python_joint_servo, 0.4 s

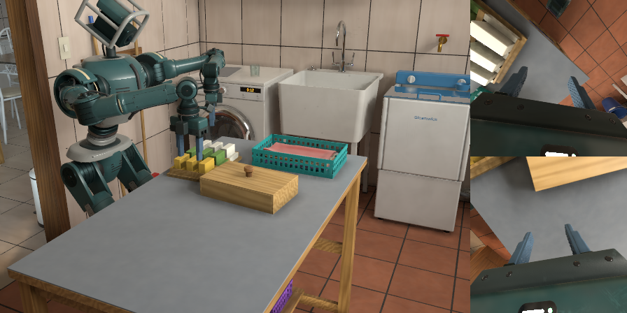R joints 93 38 -81 71 -91 102 -54, 561 -262 173, -1 0 -100, 100 -5 -1, 60. L joints 101 66 -95 132 -84 90 -84, 333 237 122, 0 0 -100, -49 87 0, 76. Torso joints 346. Base. Camera 1373 -1424 693, -46 82 -35, 87 48 -1
right.servo_j([1.631, 0.668, -1.409, 1.242, -1.586, 1.780, -0.945])
right.gripper.move(0.060)
left.servo_j([1.760, 1.144, -1.666, 2.303, -1.463, 1.578, -1.469])
left.gripper.move(0.076)
torso.move(0.346)
base.move(0.000, 0.000, 0.000)

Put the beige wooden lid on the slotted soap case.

left.servo_j([1.747, 1.216, -1.651, 2.330, -1.470, 1.590, -1.757])
